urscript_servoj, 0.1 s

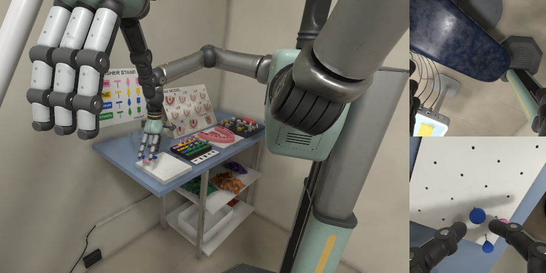R joints 99 22 -112 88 -68 11 62, 561 -99 83, -1 6 -100, -8 99 6, 23, tips 0 -21 145, 23 103 129, 0 20 147, -23 101 131. L joints 17 146 -3 112 -83 57 -164, 319 461 457, 0 0 -100, 0 -100 0, 126, tips 0 76 145, 23 -74 147, 0 -74 147, -23 -74 147. Torso joints 774. Base. Camera 164 676 520, 21 -90 -39, -97 -25 7
servoj([1.7222, 0.3844, -1.9555, 1.5417, -1.1925, 0.1856, 1.0859]) # right
rq_move(208) # right
set_thumb([0.000, -0.021, 0.145]) # right
set_index([0.023, 0.103, 0.129]) # right
set_middle([0.000, 0.020, 0.147]) # right
set_ring([-0.023, 0.101, 0.131]) # right
servoj([0.2888, 2.5557, -0.0458, 1.9588, -1.4563, 0.9941, -2.8704]) # left
rq_move(0) # left
set_thumb([0.000, 0.076, 0.145]) # left
set_index([0.023, -0.074, 0.147]) # left
set_middle([0.000, -0.074, 0.147]) # left
set_ring([-0.023, -0.074, 0.147]) # left
set_torso([0.774])
set_base([0.000, 0.000, 0.0000])

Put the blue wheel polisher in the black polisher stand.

rq_move(196) # right
set_thumb([0.000, -0.025, 0.145]) # right
set_middle([0.000, 0.023, 0.147]) # right
set_ring([-0.023, 0.103, 0.128]) # right
